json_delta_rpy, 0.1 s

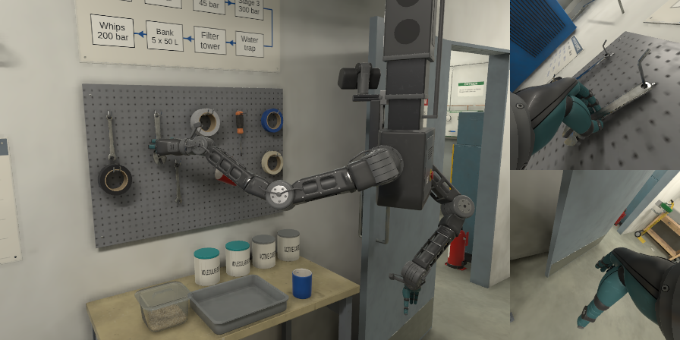R -24 -152 752, 4 4 -100, 4 -100 -4, 96, tips 15 -12 123, 21 106 124, 4 106 125, -13 107 122. L 866 377 1470, 89 -46 -7, -46 -89 0, 17, tips 15 -31 124, 24 -62 125, 6 -64 125, -10 -40 58. Base. Camera -216 1474 1601, 50 -85 -16, -86 -50 -1

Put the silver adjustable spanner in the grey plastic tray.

{"left": {"position": {"x": -8.0, "y": 4.0, "z": 0.9}, "rotation": {"roll": 0.4, "pitch": 1.1, "yaw": 0.1}, "grip": 0.02, "thumb": {"thumb_x": -0.1, "thumb_y": 1.6, "thumb_z": 1.0}, "index": {"index_x": 0.2, "index_y": -1.4, "index_z": 1.2}}}
